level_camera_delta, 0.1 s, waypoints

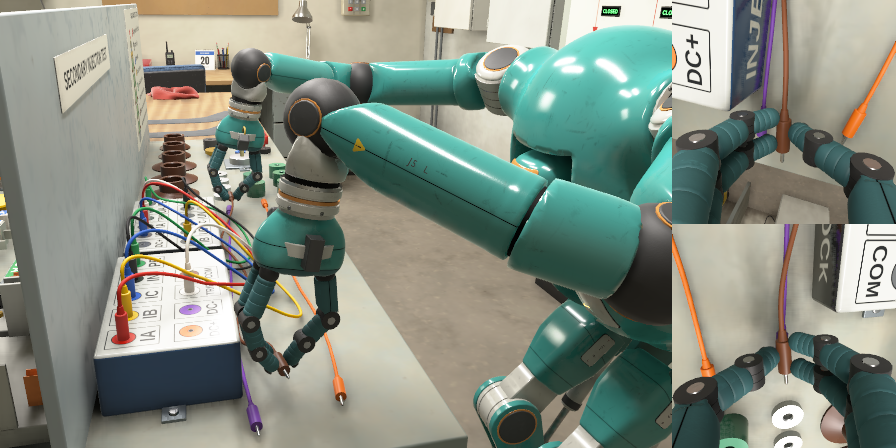R -197 343 1110, -20 98 -1, -95 -19 -26, 7, tips 0 -12 145, 12 12 147, -12 12 147. L -51 329 524, -17 98 -10, 92 20 34, 7, tips 0 12 145, 12 -12 147, -12 -12 147. Base. Camera 1189, 0 34 94, 100 -1 0

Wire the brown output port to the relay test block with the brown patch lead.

R509485487499499514493t500505498i500497500m500498499 L497483509492509512493t500497500i500503499m500502499 B500500500
